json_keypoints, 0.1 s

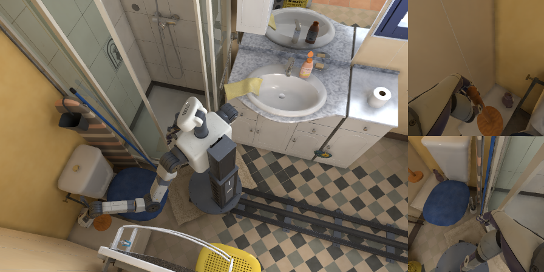R 293 85 805, -53 31 -79, 83 36 -42, 96, tips 15 -12 123, 21 106 124, 4 106 125, -13 107 122, -28 104 102. L 283 810 828, 39 2 -92, 7 -100 1, 16, tips 15 -33 123, 20 -64 125, 3 -63 125, -13 -59 122, -28 -61 109. Base. Camera -533 376 2524, 38 -25 -89, -67 -74 -8
{"right": {"points": [355.9, 48.3, 899.6, 244.2, 64.3, 828.7, 341.0, 106.0, 780.4], "thumb": [15.0, -12.0, 123.1], "index": [21.1, 105.6, 124.2], "middle": [4.0, 106.3, 125.3], "ring": [-12.5, 106.7, 121.6], "little": [-28.1, 104.4, 102.2]}, "left": {"points": [235.7, 807.5, 938.5, 284.1, 792.4, 828.3, 281.6, 828.1, 828.1], "thumb": [15.0, -32.9, 123.1], "index": [20.3, -64.1, 124.9], "middle": [3.4, -63.2, 124.7], "ring": [-12.6, -59.3, 121.8], "little": [-28.0, -61.0, 109.0]}, "base": [0.0, 0.0, 0.000]}

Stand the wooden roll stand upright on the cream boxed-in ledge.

{"right": {"points": [355.7, 47.9, 900.1, 244.0, 63.8, 829.2, 340.9, 105.6, 780.8], "thumb": [14.9, -12.0, 123.1]}, "left": {"points": [214.6, 821.0, 887.2, 262.9, 815.2, 777.0, 261.1, 835.8, 777.0], "thumb": [18.1, -60.9, 111.1], "index": [19.8, -45.7, 118.3], "middle": [3.9, -53.5, 120.0]}, "base": [-0.2, -0.1, 0.000]}
